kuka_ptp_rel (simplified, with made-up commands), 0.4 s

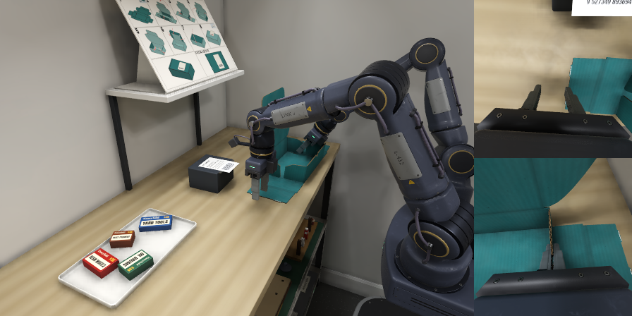R joints -17 27 -16 106 -37 16 26, 569 -192 23, 58 5 -81, 9 -100 0, 2. L joints -15 31 -14 84 -14 66 14, 519 212 45, 2 0 -100, 9 -100 0, 47. Torso joints 373. Base. Camera 108 912 528, 52 -74 -42, -82 -57 -1

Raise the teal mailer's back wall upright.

R: PTP_REL {A1 -0.06, A2 -0.01, A3 -0.04, A4 0.01, A5 -0.01, A6 0.00, A7 0.03}
R: GRIP(0.0)
L: PTP_REL {A1 1.27, A2 0.90, A3 -0.06, A4 0.58, A5 0.41, A6 -1.17, A7 -1.00}
